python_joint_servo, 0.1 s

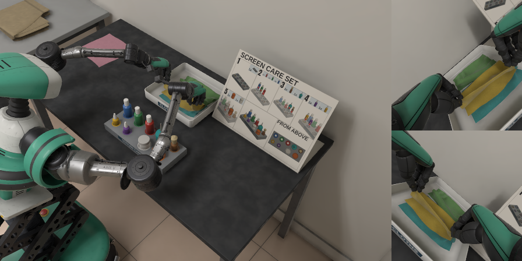R joints 126 69 -88 94 85 -60 20, 675 -325 70, 11 9 -99, 98 14 12, 0, tips 14 41 126, 21 49 125, 3 49 126, -12 47 122, -28 49 109. L joints 127 -4 -91 57 71 -64 54, 702 -160 70, 10 -11 -99, -96 25 -12, 0, tips 15 -43 125, 23 -52 126, 4 -50 126, -13 -46 122, -28 -49 109. Torso joints 61. Base. Camera -169 -1016 1124, 52 41 -75, 63 -78 1
right.servo_j([2.200, 1.207, -1.538, 1.644, 1.485, -1.044, 0.354])
right.gripper.move(0.000)
right.move_thumb(0.014, 0.041, 0.126)
right.move_index(0.021, 0.049, 0.125)
right.move_middle(0.003, 0.049, 0.126)
right.move_ring(-0.012, 0.047, 0.122)
right.move_little(-0.028, 0.049, 0.109)
left.servo_j([2.218, -0.063, -1.583, 1.002, 1.235, -1.112, 0.947])
left.gripper.move(0.000)
left.move_thumb(0.015, -0.043, 0.125)
left.move_index(0.023, -0.052, 0.126)
left.move_middle(0.004, -0.050, 0.126)
left.move_ring(-0.013, -0.046, 0.122)
left.move_little(-0.028, -0.049, 0.109)
torso.move(0.061)
base.move(0.000, 0.000, 0.000)

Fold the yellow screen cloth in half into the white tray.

right.servo_j([2.199, 1.205, -1.538, 1.641, 1.492, -1.055, 0.351])
right.move_thumb(0.016, 0.056, 0.120)
right.move_index(0.020, 0.041, 0.123)
right.move_middle(0.004, 0.045, 0.124)
left.servo_j([2.215, -0.063, -1.582, 1.002, 1.238, -1.115, 0.944])
left.move_thumb(0.016, -0.055, 0.120)
left.move_index(0.020, -0.041, 0.122)
left.move_middle(0.005, -0.045, 0.124)
